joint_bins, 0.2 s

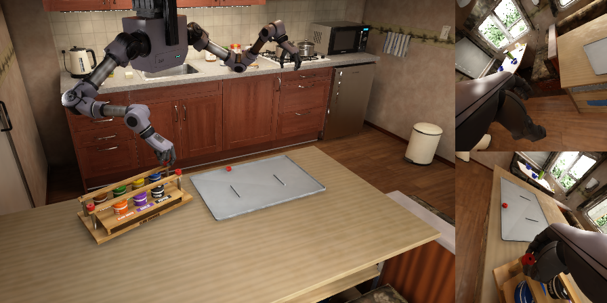R joints -19 55 121 50 -53 2, 411 -400 964, 0 -1 -100, 92 40 0, 17, tips 14 31 124, 22 64 125, 5 62 124, -11 40 60, -27 38 55. L joints 34 44 109 45 -101 14, 539 459 1214, 0 0 -100, -100 -1 0, 66, tips 15 -6 125, 24 -88 125, 5 -87 126, -11 -40 66, -27 -38 59. Torso joints 789. Base. Camera 1322 -1231 1673, -51 72 -48, 81 58 1

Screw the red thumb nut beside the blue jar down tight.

138 80 136 50 83 195 5 128 128 129 128 129 128 128 129 129 128 128 127 128 128 127 128 128 128 128 128 128 176 128 128 128 128 128 128 128 128 128 128 128 128 128 128 128 128 128 128 128
